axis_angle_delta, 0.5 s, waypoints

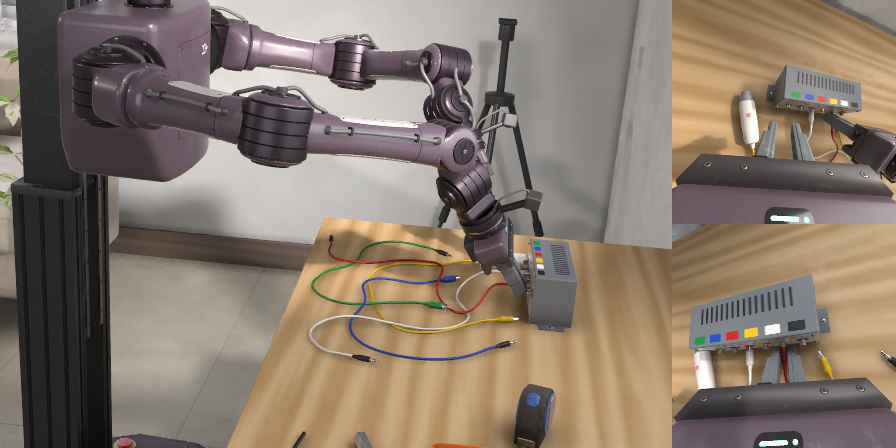R 706 -71 45, 48 25 -84, 6 -96 -26, 9. L 661 62 110, 51 -20 -84, 6 -96 26, 20. Base. Camera 679 -1648 683, -16 93 -34, 98 19 5

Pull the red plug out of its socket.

right position: -2.0 -0.2 0.4; rotation: 0.53 0.00 0.85 0.1; gripper: 0.0
left position: -0.1 0.0 0.0
base: 0.0 0.0 0.0
